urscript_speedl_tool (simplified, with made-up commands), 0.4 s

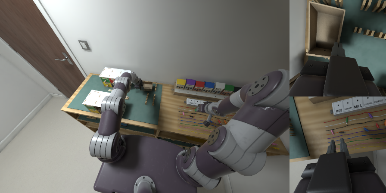R 390 606 326, 9 89 44, 98 0 -20, 18. L -24 765 666, 37 91 20, -14 26 -96, 2. Base. Camera 823, 0 81 59, 100 0 0

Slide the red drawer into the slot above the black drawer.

right: speedl(in_tool([0.001, 0.000, 0.001, 0.00, 0.00, 0.00]), a=5)
right: rq_move(206)
left: speedl(in_tool([0.015, 0.018, -0.061, -0.04, 0.04, -0.10]), a=5)
left: rq_move(255)
set_base([0.000, 0.000, 0.000])
